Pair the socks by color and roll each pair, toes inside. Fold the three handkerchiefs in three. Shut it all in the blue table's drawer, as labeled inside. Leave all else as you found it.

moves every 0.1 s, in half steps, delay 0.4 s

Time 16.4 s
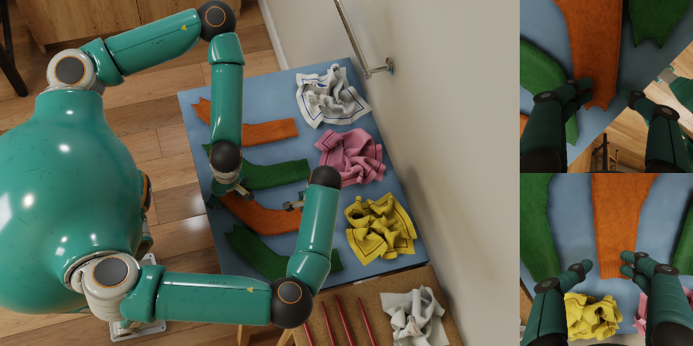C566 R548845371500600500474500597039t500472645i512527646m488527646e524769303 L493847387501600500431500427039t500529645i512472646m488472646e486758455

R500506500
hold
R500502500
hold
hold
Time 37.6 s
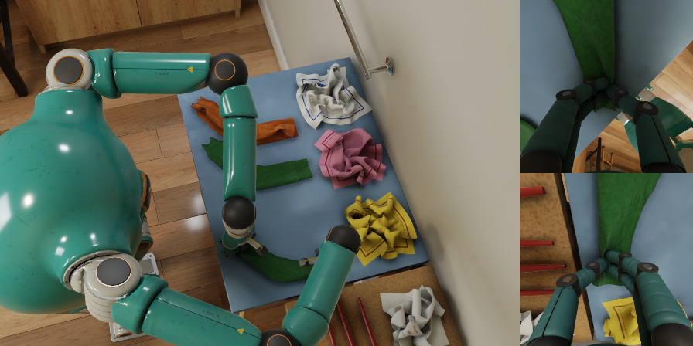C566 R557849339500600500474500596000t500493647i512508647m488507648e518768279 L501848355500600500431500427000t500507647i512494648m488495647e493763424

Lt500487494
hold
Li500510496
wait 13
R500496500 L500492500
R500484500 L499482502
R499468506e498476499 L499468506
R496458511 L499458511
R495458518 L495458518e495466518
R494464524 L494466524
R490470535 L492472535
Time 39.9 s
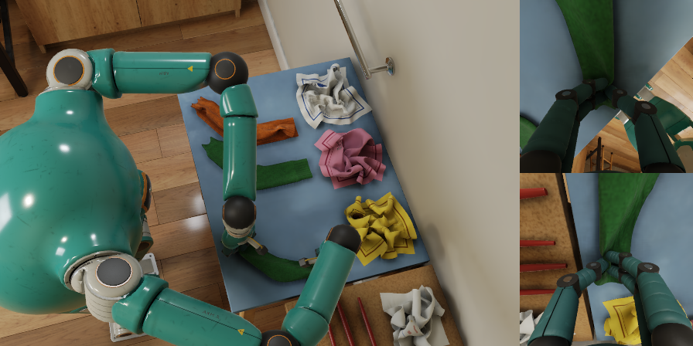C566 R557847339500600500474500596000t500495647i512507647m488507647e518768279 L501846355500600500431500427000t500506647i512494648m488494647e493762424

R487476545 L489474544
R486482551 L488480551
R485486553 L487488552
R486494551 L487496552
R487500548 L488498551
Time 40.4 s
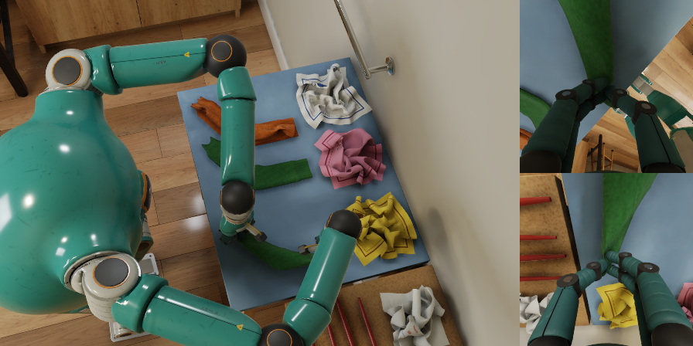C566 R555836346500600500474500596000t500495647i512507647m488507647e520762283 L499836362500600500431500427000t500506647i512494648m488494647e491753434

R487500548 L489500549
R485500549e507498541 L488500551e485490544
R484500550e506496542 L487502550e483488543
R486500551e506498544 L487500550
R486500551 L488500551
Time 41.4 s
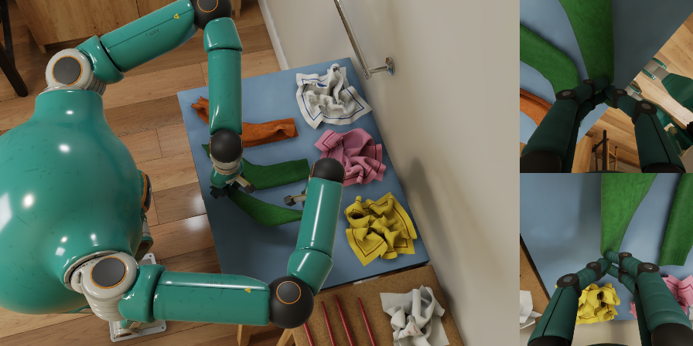C566 R547834374500600500474500596000t500495647i512507647m488507647e524763305 L492833389500600499431500427000t500506647i512494648m488494647e481749460

R487504550502500501500 L488502551
R487508548504500502500 L489508549
R486516547506500501500e497510535 L489516549
R486524547506500501500e496512537 L487522548e467504535
R489528542504500500500 L489528542501500498500
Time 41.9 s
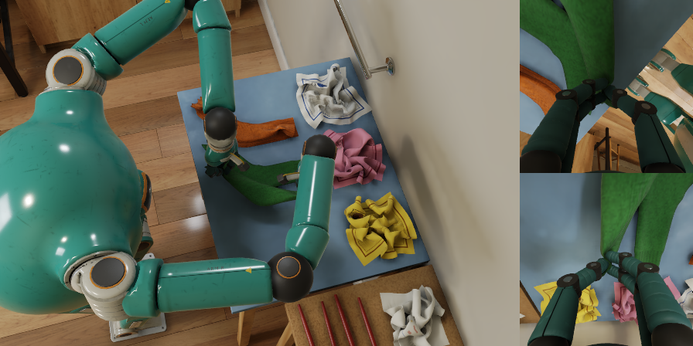C566 R544834388500600500474500597000t500495647i512507647m488507647e524765318 L489833403500600500431500427000t500506647i512494648m488494647e473749473

R491530534504500500500 L492530535
R493534526 L495534525
R495534518 L498534517
R496528511 L499528511
R499518506 L499520506
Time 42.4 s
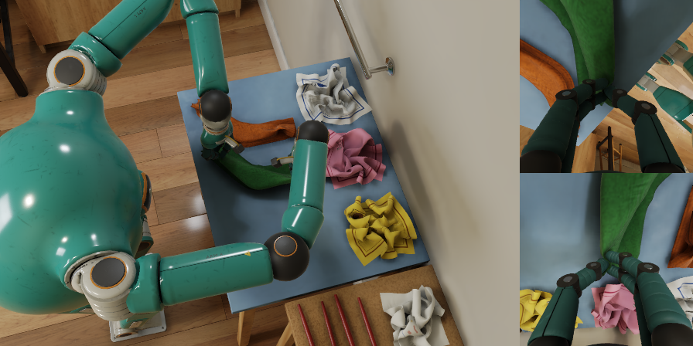C566 R541839399499600504474496596000t500495647i512507647m488507647e523768326 L486838414500600500431500427000t500506647i512494648m488494647e466751480

R499510502 L499510502
R500504500
hold
hold
R498498504 L502498501
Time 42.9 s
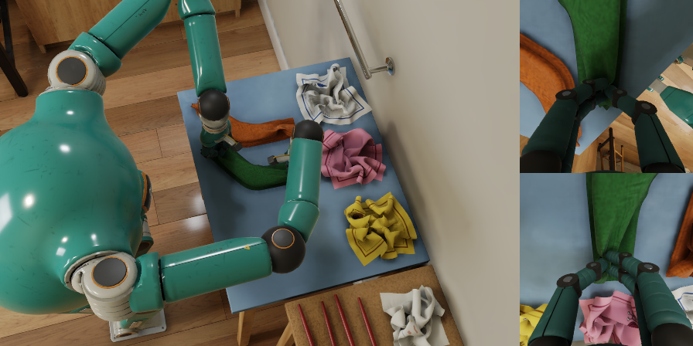C566 R539847404499600505474495596000t500495647i512507647m488507647e522773330 L485846419500600500431500427000t500506647i512494648m488494647e465755483

R499496506 L504496505
R497494510 L507494508
R496494511 L509494509
R497498514 L510498508
R498502512 L508502507
R497504510 L506506506
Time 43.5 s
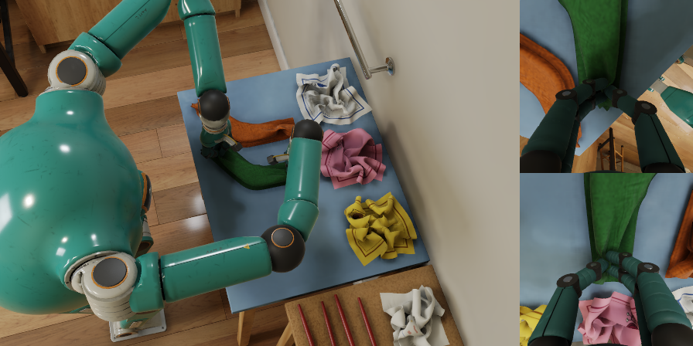C566 R539847405499600505474495596000t500495647i512507647m488507647e522773331 L486846419500600500431500427000t500506647i512494648m488494647e464755484

R499504506 L504506505
hold
R499502502
hold
hold
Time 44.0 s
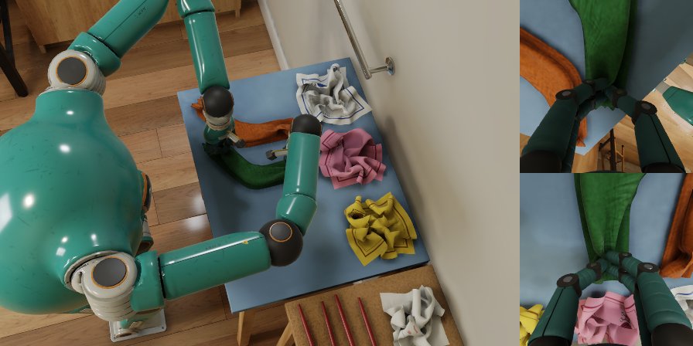C566 R538847408499600505474495596000t500495647i512507647m488507647e521774334 L488846421500600500431500427000t500506647i512494648m488494647e464755484

Rm500491496 Lt500488494i500509496
Rt500504497i500498498m500498498 Lt500496497i500502498m500501498
Rt500488499i500511500m500511500 L500498500t500511499i500488499m500488499
R500498500t500479499i500519500m500520500 Lt500522499i500480499m500479500
Rt500477499i500520500m500520500 Lt500523500i500479500m500480501
Ri500513500 Lt500514500m500487500
Rt500493500m500505500 Li500494500
Rt500498500i500502500
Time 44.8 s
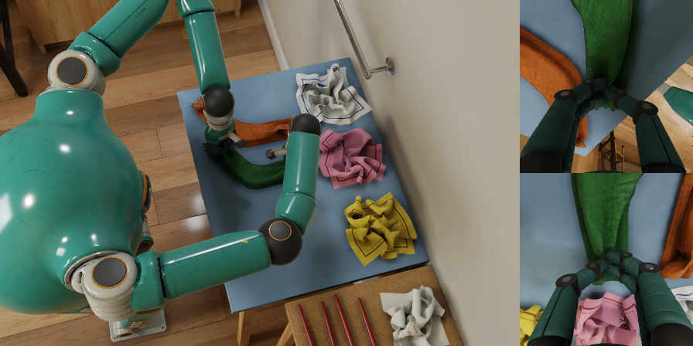C566 R538847408499600505474495596005t500490646i512512646m488512647e521774334 L488846421500600500431500427004t500511646i512489646m488489646e464755484

hold
hold
hold
R500498500 L502498501
hold
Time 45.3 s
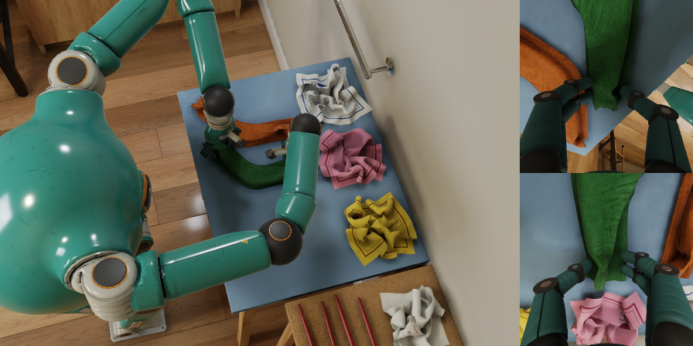C566 R538847408499600505474495596040t500471645i512528647m488528647e521774334 L488846421500600500431500427040t500529646i512472647m488472646e464755484

hold
R499498502 L500498500
hold
L499498502
R500498500
L502498501
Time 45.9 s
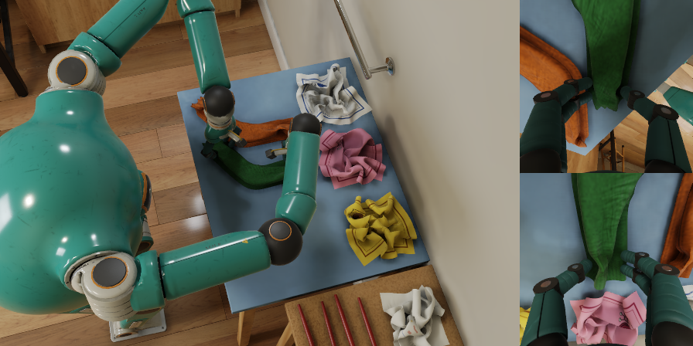C566 R538846408499600505474495596040t500471645i512528647m488528647e521773334 L488845421500600500431500427040t500529646i512472647m488472646e463755484

hold
R500498500
hold
hold
hold
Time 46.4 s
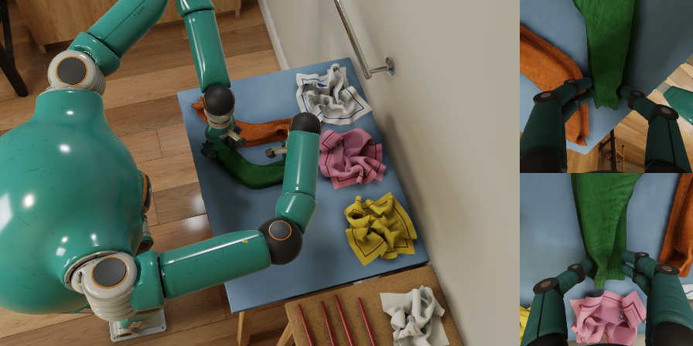C566 R538846408499600505474495596040t500471645i512528647m488528647e521773334 L488845422500600500431500427040t500529646i512472647m488472646e463755484

R501490498 L498484504
R500478496 L495468509
R500462491e505490496 L492452514e473466512
R499454486e504466484 L489446519
R499456481 L489462524500488500500
R499464477 L488486526500476500500
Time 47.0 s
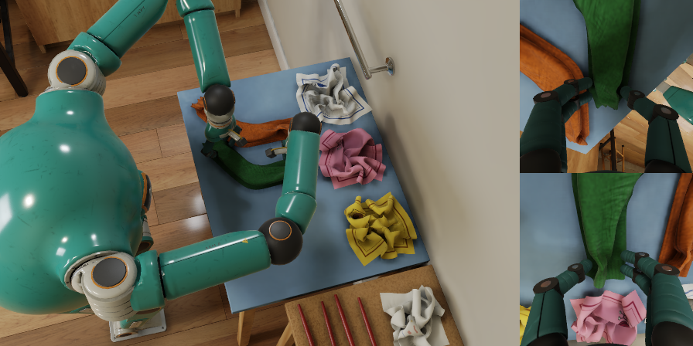C566 R538844408499600505474495596040t500471645i512528647m488528647e521772333 L488842422500600500431500427040t500529646i512472647m488472646e461753485

R498472470497500501500 L488496526502470501500
R500476463 L491498525502468501500
R498480458 L488498526499468502500
R498482453497500501500 L488498526500468500500
R498486449 L488498526500468500500
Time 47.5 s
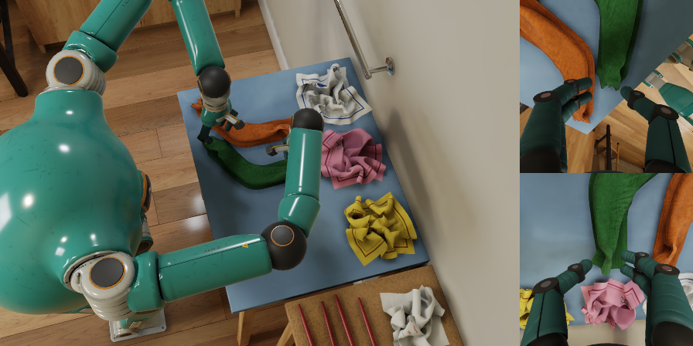C566 R538834404499600505474495596040t500471645i512528647m488528647e522766329 L486834427501600500438500422040t500529646i512472647m488472646e454748489

R498486444498500499500 L490498526500468500500
R498488442498500499500e501482444 L490498526500468500500
R497488439497500501500e500482445 L488500526500468500500e472494510
R498490437497500501500e498486446 L488500526500468500500
R498490437497500501500 L488498526500468500500
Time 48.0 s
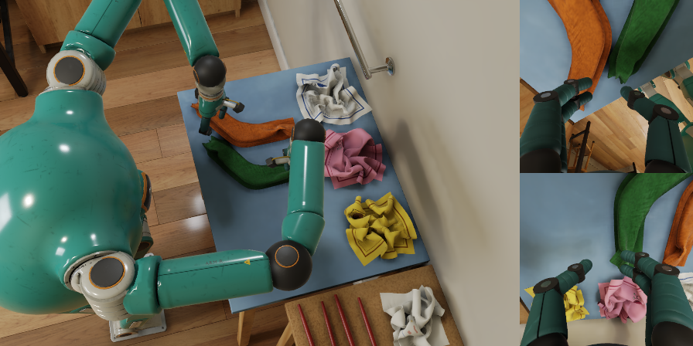C566 R537828391499600503474496596040t500471645i512528647m488528647e524761314 L482833435500600500467500406040t500529646i512472647m488472646e444748494

R495492438497500501500 L488498526502468501500
R494494440 L488500526502468501500
R494494440498500499500 L491500525500468500500
R492494443 L490500522500468500500
R493496446497500501500 L490500522500468500500
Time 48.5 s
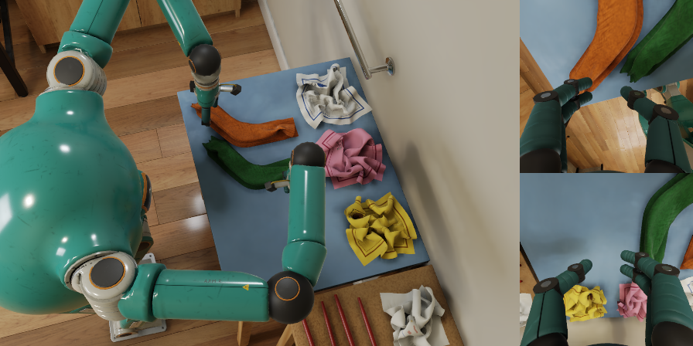C566 R536825374500600502474498596040t500471645i512528647m488528647e523758299 L479833442500600500497500400040t500529646i512472647m488472646e436748497

R493498446 L490500522500468500500
R490498447e481488451 L490502522498468499500
R489498446 L491506520496468498500
R489496446 L489512519496470498500
R489498446 L489520519497470496500
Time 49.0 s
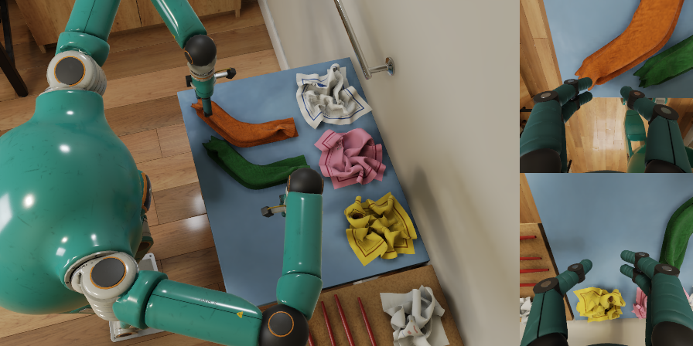C566 R534824358500600500474500596040t500471645i512528647m488528647e519756284 L477833448500600500527500404040t500529646i512472647m488472646e428748500

R488498448 L490526518496468495500
R485500448 L490530518495468497500
R487500452 L491528516495472497500
R490498460 L493524512497478496500
R491498470 L495518509497484496500
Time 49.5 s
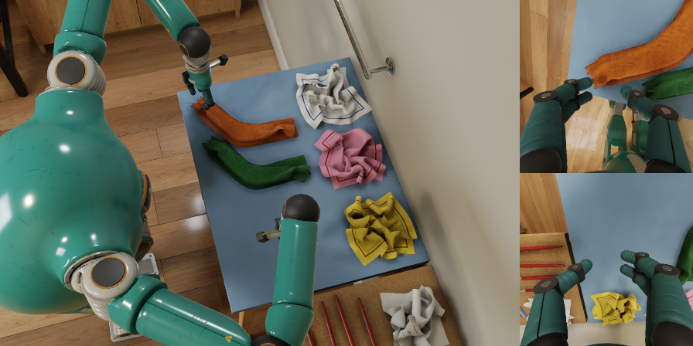C566 R531823343500600500474500596040t500471645i512528647m488528647e512754270 L474836453503600497554496416040t500529646i512472647m488472646e420750501

R494500481 L497512505498488499500
R496502491
hold
R501500498 L502500501
hold
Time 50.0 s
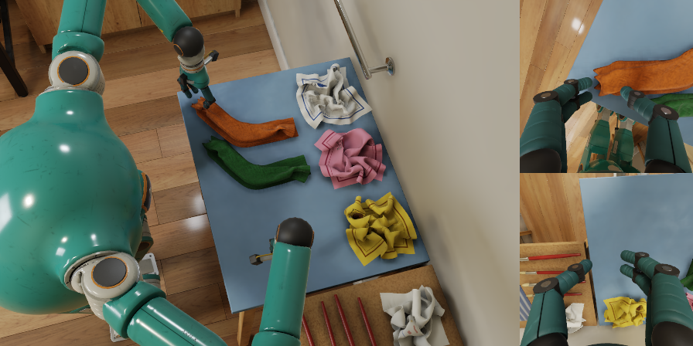C566 R528823332500600500474500596040t500471645i512528647m488528647e506753262 L473842457506600494571491430040t500529646i512472647m488472646e416752502

L500500500
hold
L500504500
L500508500
L501512498
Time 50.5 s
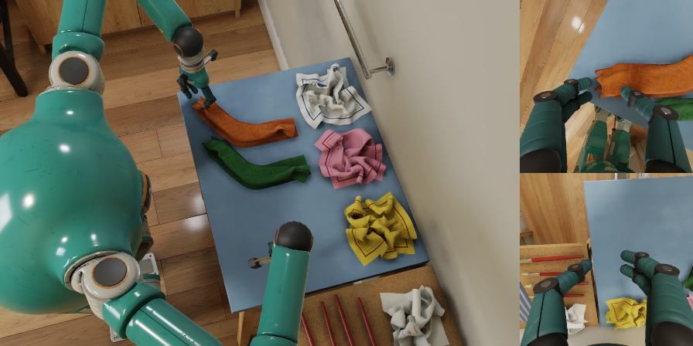C566 R528823332500600500474500596040t500471645i512528647m488528647e506753261 L473843457506600494572492431040t500529646i512472647m488472646e417752502

L501516498
L501516498
L501514498
L500512500
L500508500
L500504500
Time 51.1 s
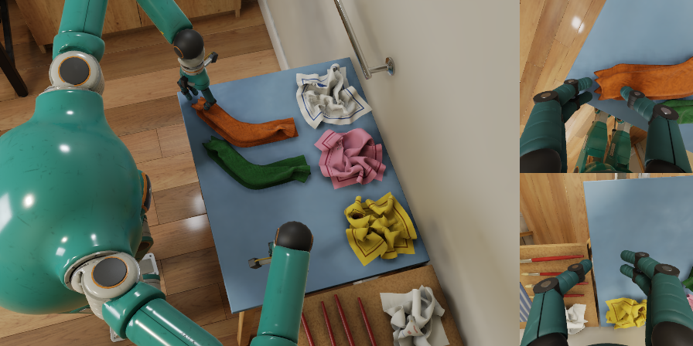C566 R528823332500600500474500596040t500471645i512528647m488528647e506753261 L473846457506600494572492431040t500529646i512472647m488472646e419753502

hold
hold
L501500498t500494500i500505500m500505500
L505502496
L505502496t500494500i500505500
